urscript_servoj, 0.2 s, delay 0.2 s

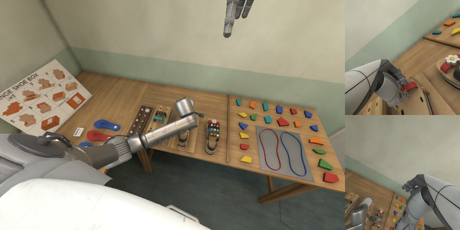R joints 111 35 -60 90 -102 102 -104, 546 69 623, 0 0 -100, 100 0 0, 104, tips 9 -10 133, 25 112 135, 7 113 135, -11 113 131. L joints 23 18 -37 90 -5 -71 56, 665 170 68, 6 2 -100, -98 -17 -6, 14, tips 16 -34 134, 26 -64 135, 7 -64 135, -11 -47 60. Torso joints 882. Base. Head 24 52. Camera 125 32 762, 56 25 -79, 41 -91 0
servoj([1.9383, 0.6046, -1.0393, 1.5674, -1.7826, 1.7741, -1.8090]) # right
rq_move(0) # right
set_thumb([0.009, -0.010, 0.133]) # right
set_index([0.025, 0.112, 0.135]) # right
set_middle([0.007, 0.113, 0.135]) # right
set_ring([-0.011, 0.113, 0.131]) # right
servoj([0.3933, 0.3217, -0.6514, 1.5664, -0.0835, -1.2388, 0.9716]) # left
rq_move(222) # left
set_thumb([0.016, -0.034, 0.134]) # left
set_index([0.026, -0.064, 0.135]) # left
set_middle([0.007, -0.064, 0.135]) # left
set_ring([-0.011, -0.047, 0.060]) # left
set_torso([0.882])
set_base([0.000, 0.000, 0.0000])
set_head([0.4222, 0.9018])

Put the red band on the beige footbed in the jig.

rq_move(205) # left
set_thumb([0.016, -0.030, 0.134]) # left
set_index([0.026, -0.069, 0.135]) # left
set_middle([0.007, -0.068, 0.135]) # left
set_ring([-0.011, -0.046, 0.060]) # left
